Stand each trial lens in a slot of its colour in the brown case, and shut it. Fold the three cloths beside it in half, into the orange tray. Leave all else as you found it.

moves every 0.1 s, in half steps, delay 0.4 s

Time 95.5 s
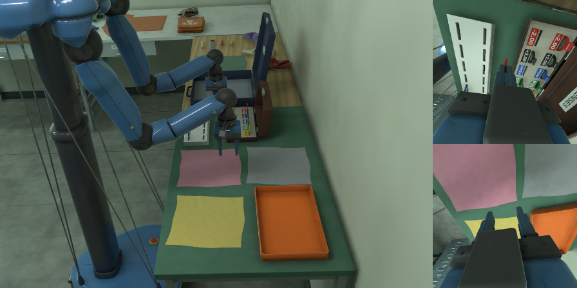C534 R496738578500600501600500499050e422699554 L487746691500600500600500499004e413702660

L544508536
L529518523
L512528511
L503526504
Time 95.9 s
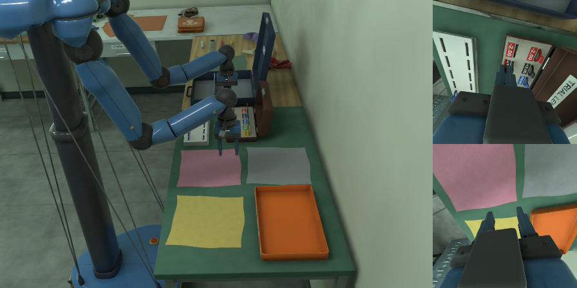C534 R496738578500600501600500499050e422699554 L499746702500600500600500499004e426698667

L500518500
L498510499
hold
hold
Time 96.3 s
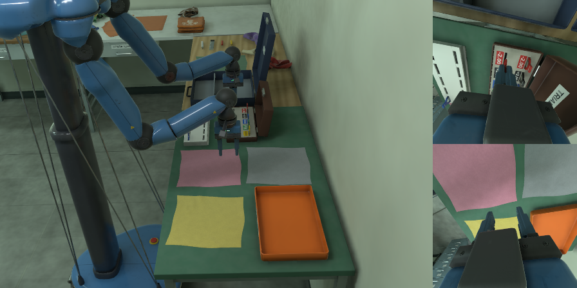C534 R497738578500600500600500499050e422699554 L505751706500600500600500499004e433694671

hold
hold
L500500500
L500504500
L500508500
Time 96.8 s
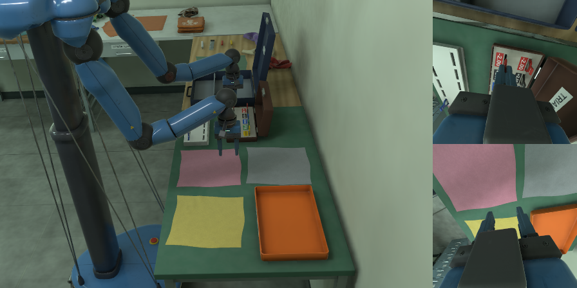C534 R496738578500600500600500499050e422699554 L505753706500600500600500499004e433694671

L500510500
L500510500
L500510500
L498510499
L498510499
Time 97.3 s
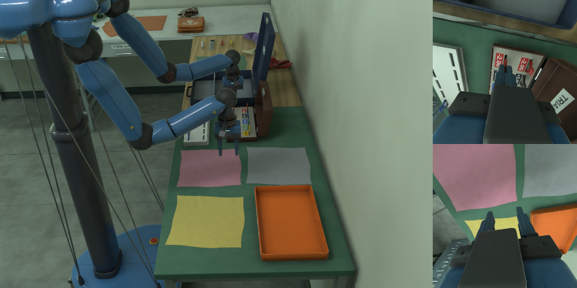C534 R496738578500600500600500499050e422699554 L505755706500600500600500499004e433694671

L500510500
L499510502
L499510502
L500508500
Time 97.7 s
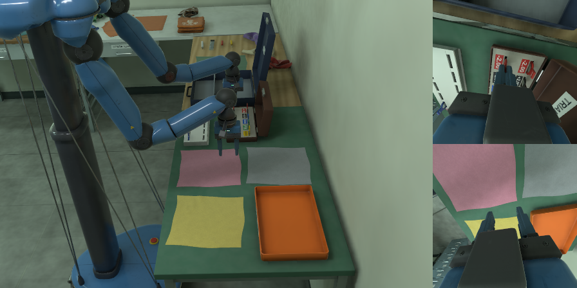C534 R496738578500600500600500499050e422699554 L505757706500600500600500499004e433694671

L500506500
L500504500
L498504499
hold
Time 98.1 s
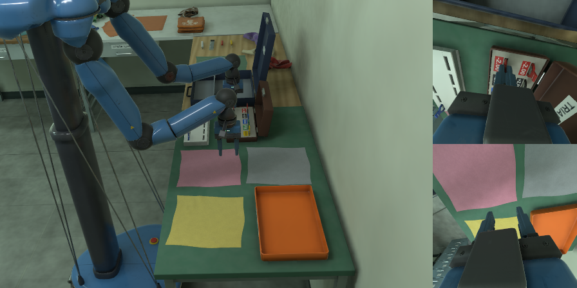C534 R496738578500600500600500499050e422699554 L505759706500600500600500499004e433694671

hold
hold
L500498500500500500516
hold
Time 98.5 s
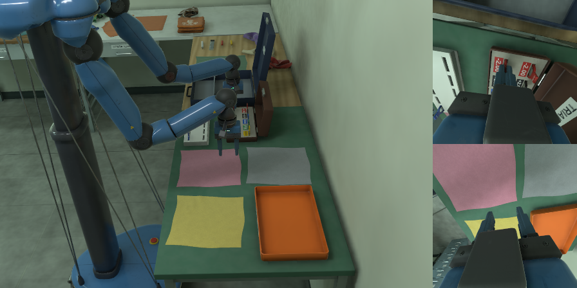C534 R496738578500600500600500499050e422699554 L505760706500600500600500499004e433694671

hold
hold
hold
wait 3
L498492499
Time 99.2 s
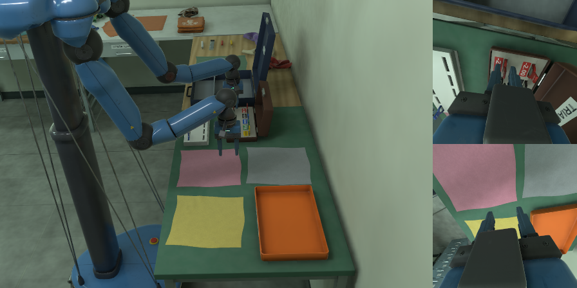C534 R496738578500600500600500499050e422699554 L505760706500600500600500499020e433694671

L498484499
L500476500
L500468500
L496462495
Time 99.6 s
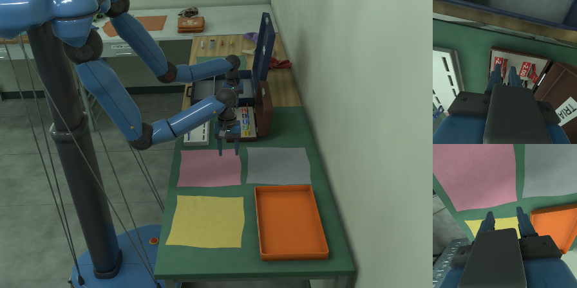C534 R496738578500600500600500499050e422699554 L505760706500600500600500499020e433694671

L490460490
L477468476
L464480462
L455490450
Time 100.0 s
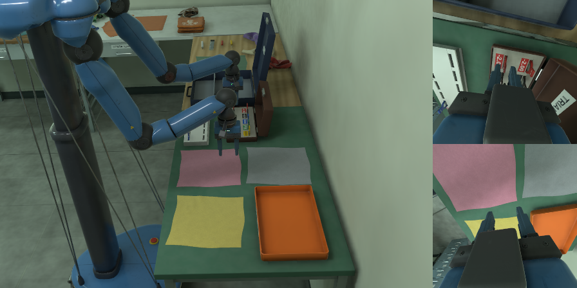C534 R496738578500600500600500499050e422699554 L505754706500600500600500499020e433694671

L449496444
L447500443
L447502443
L447502443
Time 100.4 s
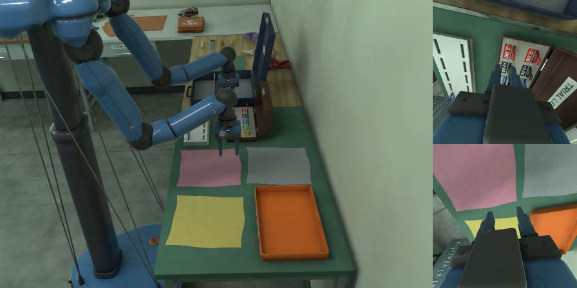C534 R496738578500600500600500499050e422699554 L499748700501600501600499499020e427697667

L447500443
L447500443
L447500443
L447500443
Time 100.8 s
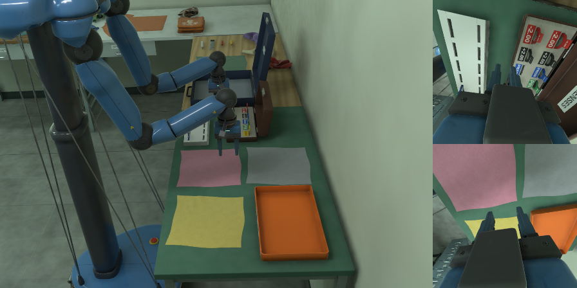C534 R496738578500600500600500499050e422699554 L487748687501600501600500499020e414702660

L449502444
L449502444
L447500443
L447500443
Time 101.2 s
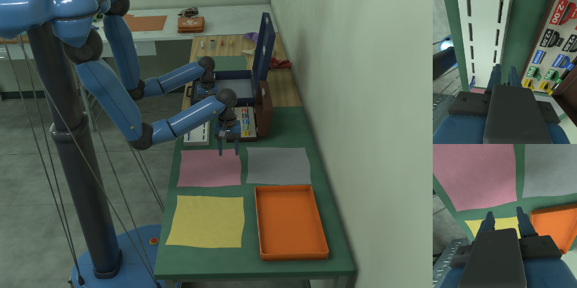C534 R496738578500600500600500499050e423699554 L475748674500600501600500499020e401704654

L449502444
L453506449
L460514457
L474530472
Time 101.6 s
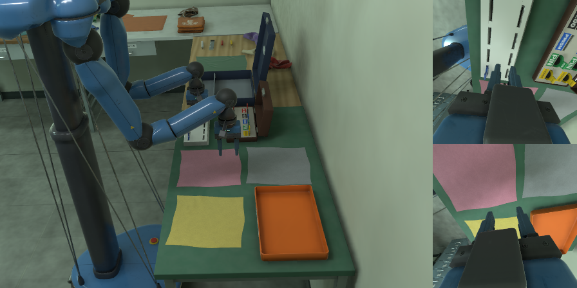C534 R496738578500600500600500499050e422699554 L464748661500600501600500499020e387704652

L487540486
L496540495
L498534499
L500526500
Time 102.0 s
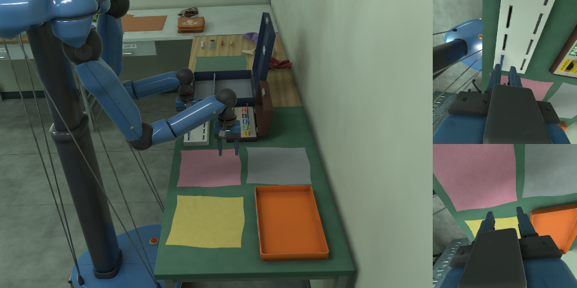C534 R496738578500600501600500499050e422699554 L454750650500600501600500499020e376702654

L500518500
L500508500
hold
hold
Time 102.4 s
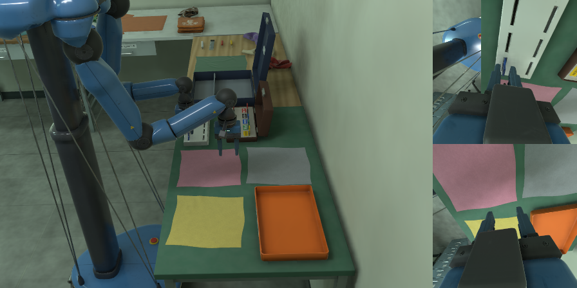C534 R496738578500600500600500499050e422699554 L453759649500600500600500499020e373702654

L500498500500500500497
hold
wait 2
L498500499500500500497
L500500500500500500497
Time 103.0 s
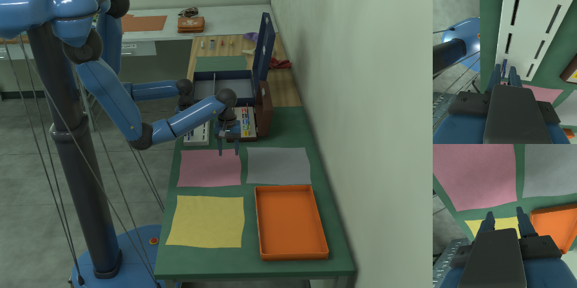C534 R496738578500600500600500499050e422699554 L453760649500600500600500499020e373702654

L500500500500500500497
L500500500500500500497
L500500500500500500497
L500500500500500500497
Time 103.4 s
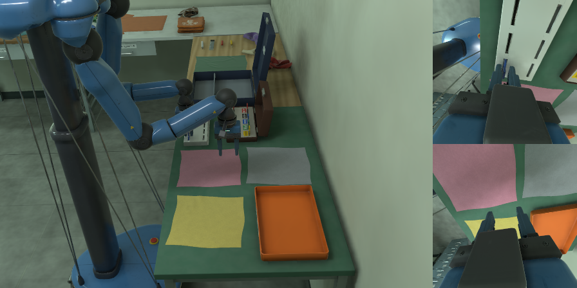C534 R496738578500600500600500499050e422699554 L453761649500600500600500499014e373702654

hold
L498500499500500500497
hold
hold
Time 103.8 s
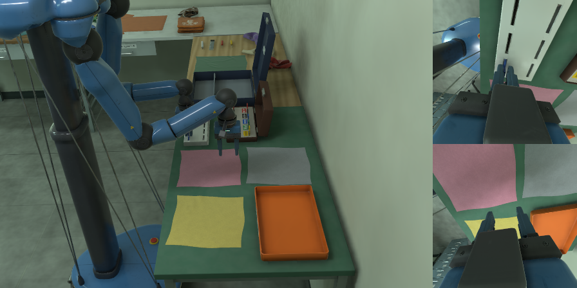C534 R496738578500600500600500499050e422699554 L453761649500600500600500499006e373702654

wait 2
L502490501500500500506
L500480500
L500470500
L502462501
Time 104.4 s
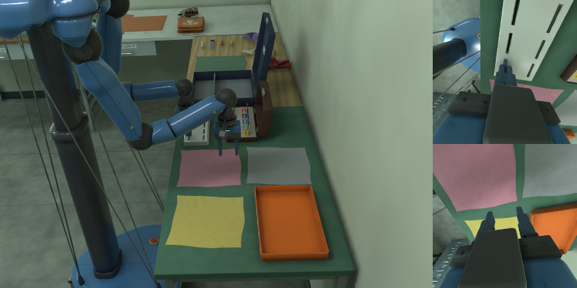C534 R496738578500600500600500499050e422699554 L453761649500600500600500499004e373702654

L509454505
L516450509
L534462521
L555480533
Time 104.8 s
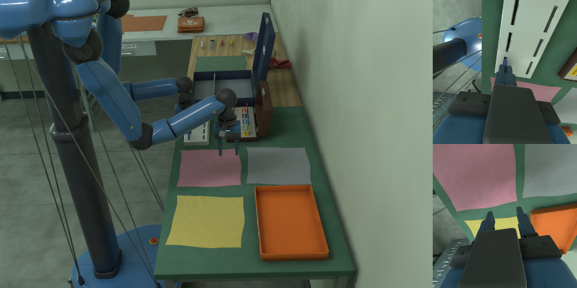C534 R496738578500600500600500499050e422699554 L453757649500600500600500499004e373702654

L564492538
L566498537
L564500538
L564498538
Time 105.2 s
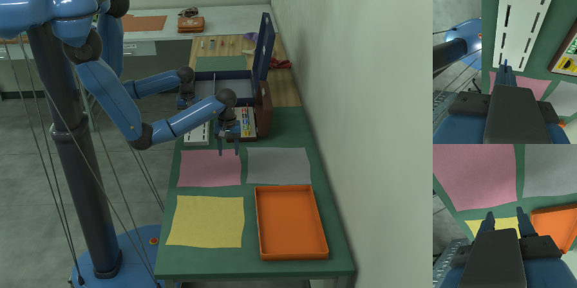C534 R496738578500600501600500499050e422699554 L457747652500600500600500499004e378703653

L562498537
L562498537
L564498538
L565498539
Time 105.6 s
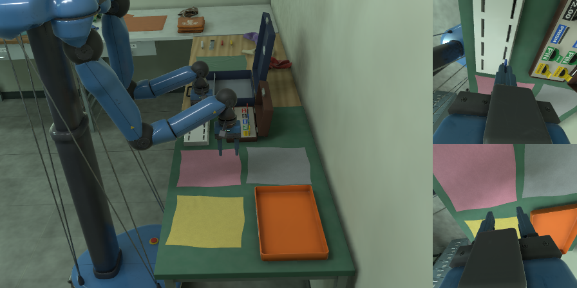C534 R497738578500600500600500499050e422699554 L472746660500600500600500499004e394704653

L565500539
L562500537
L557502534
L551506528
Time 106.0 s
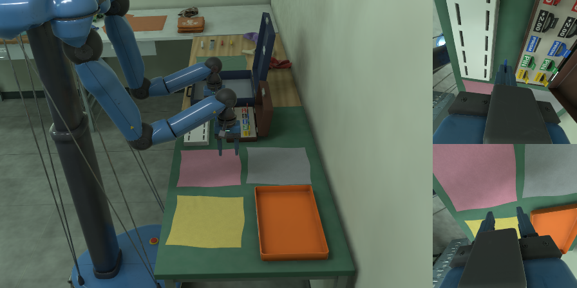C534 R496738578500600501600500499050e422699554 L486746669500600500600500499004e409703655

L533518519
L516528511
L504526505
L500518500
